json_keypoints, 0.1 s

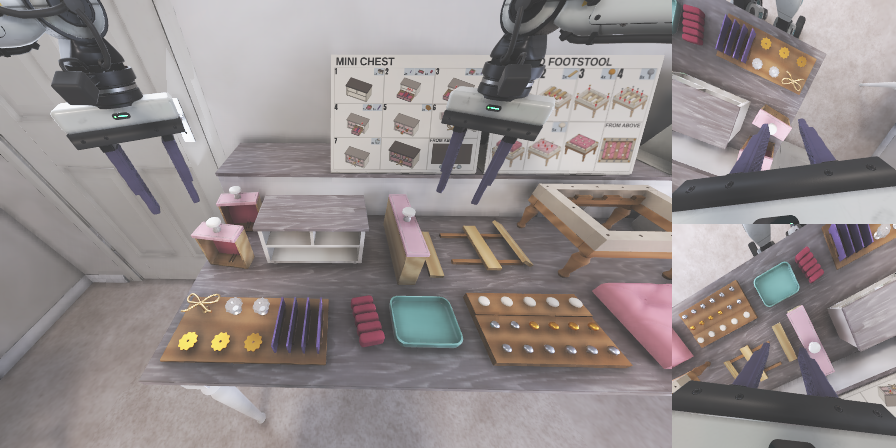R 519 -238 247, 0 0 -100, 60 80 0, 54. L 491 300 244, -1 0 -100, -54 84 1, 54. Base. Head 0 42. Camera 154 0 489, 74 0 -67, 0 -100 0
{"right": {"points": [519.1, -237.4, 367.1, 496.9, -267.2, 247.2, 541.1, -208.4, 247.0]}, "left": {"points": [491.9, 300.0, 364.4, 471.3, 331.4, 244.6, 510.9, 269.1, 244.2]}, "base": [0.0, 0.0, 0.000], "head": [0.002, 0.734]}

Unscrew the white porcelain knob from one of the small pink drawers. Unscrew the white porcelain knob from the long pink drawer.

{"right": {"points": [540.5, -219.6, 354.2, 509.6, -238.8, 234.1, 572.3, -200.3, 234.4]}, "left": {"points": [509.4, 291.6, 350.7, 495.3, 326.1, 230.8, 523.2, 257.7, 230.6]}, "base": [-0.2, 0.0, 0.000]}
